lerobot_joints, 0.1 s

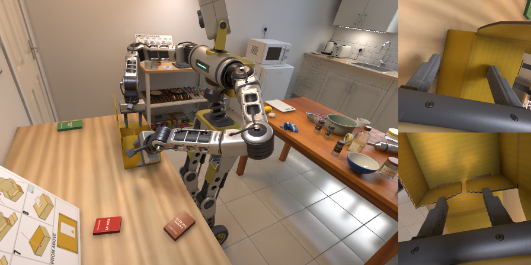R joints 85 34 -103 107 81 -76 -11, 400 -110 929, 1 0 -100, 100 -8 1, 53. L joints 62 62 -84 109 97 -37 36, 440 144 944, 25 -66 -71, -5 -74 67, 72. Torso joints 481. Base. Camera 578 805 1466, -44 -73 -53, -88 47 10
{"right_j1.pos": 85.3, "right_j2.pos": 34.5, "right_j3.pos": -103.2, "right_j4.pos": 107.4, "right_j5.pos": 80.9, "right_j6.pos": -75.7, "right_j7.pos": -11.1, "right_grip.pos": 48, "left_j1.pos": 62.1, "left_j2.pos": 62.1, "left_j3.pos": -83.7, "left_j4.pos": 108.7, "left_j5.pos": 97.1, "left_j6.pos": -36.9, "left_j7.pos": 35.8, "left_grip.pos": 65, "t1.pos": 481.0, "forward.pos": 0.0, "left.pos": 0.0, "turn_left.pos": 0.0}

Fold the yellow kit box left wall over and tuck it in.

{"right_j1.pos": 84.3, "right_j2.pos": 34.2, "right_j3.pos": -104.1, "right_j4.pos": 106.6, "right_j5.pos": 80.4, "right_j6.pos": -75.0, "right_j7.pos": -11.6, "right_grip.pos": 50, "left_j1.pos": 64.3, "left_j2.pos": 57.4, "left_j3.pos": -86.0, "left_j4.pos": 109.7, "left_j5.pos": 86.3, "left_j6.pos": -38.1, "left_j7.pos": 47.3, "left_grip.pos": 70, "t1.pos": 480.2, "forward.pos": 0.0, "left.pos": 0.0, "turn_left.pos": 0.0}
